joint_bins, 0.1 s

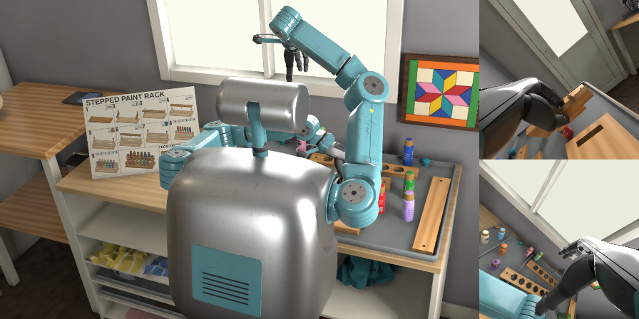R joints 132 -3 -59 70 69 -115 66, 509 41 435, 0 0 -100, 100 0 0, 96, tips 15 -12 123, 23 106 124, 6 106 125. L joints 91 11 -79 97 91 -45 -10, 426 -162 141, -9 -31 -95, 2 95 -32, 8, tips 15 -35 124, 24 -58 125, 7 -57 125. Torso joints 177. Base. Camera -887 -479 1082, 75 40 -53, 41 -91 -10

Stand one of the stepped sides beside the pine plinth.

128 128 128 128 128 128 128 255 128 128 128 128 128 128 128 128 128 126 128 127 128 127 129 127 0 128 128 128 128 128 128 128 128 128 128 128 128 128
